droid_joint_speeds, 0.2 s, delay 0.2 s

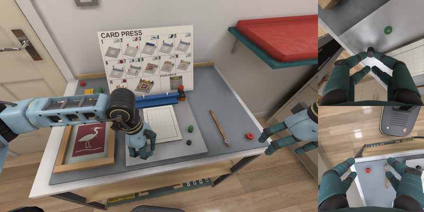R joints 143 91 -133 133 97 -98 -54, 336 -325 152, 0 0 -100, -13 99 1, 70, tips 19 -43 131, 19 43 131, -19 43 131, -19 -43 131. L joints 70 46 -82 129 -99 81 66, 329 67 53, -7 -22 -97, 97 -26 -1, 13, tips 18 14 131, 19 -15 131, -19 -8 129, -19 8 129. Torso joints 638. Base. Head 5 50. Camera 129 6 534, 64 6 -77, 9 -100 0

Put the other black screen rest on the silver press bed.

[0.00, 0.00, 0.00, 0.00, 0.00, 0.00, 0.00, 0.37, 0.000, 0.000, 0.000, 0.000, 0.000, 0.000, 0.000, 0.000, 0.000, 0.000, 0.000, 0.000, -0.01, 0.00, -0.01, -0.01, -0.02, -0.01, -0.01, 1.00, 0.000, 0.000, 0.000, 0.000, 0.000, 0.000, 0.000, 0.000, 0.000, 0.000, 0.000, 0.000, 0.000, 0.000, 0.000, 0.00, 0.00, 0.00]
